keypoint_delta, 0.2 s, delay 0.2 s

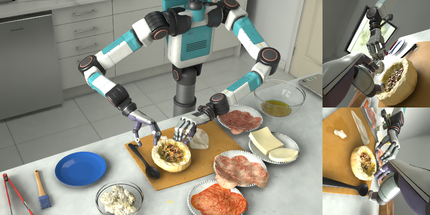R -32 1050 1290, 8 83 -55, 100 -5 8, 44, tips 15 18 122, 21 77 123, 4 77 123, -12 78 120, -28 79 107. L 103 1059 1327, -38 77 -51, 74 59 34, 44, tips 16 -18 122, 21 -77 123, 4 -77 123, -12 -78 120, -28 -79 107. Camera 1158, 1 56 83, 100 -2 0

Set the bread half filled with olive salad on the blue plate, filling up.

R508500497497492490496497494t500500500i500500500m500500499r500500500 L500500500503503502496497499t500500500i500500500m500500500r500500500l500500501
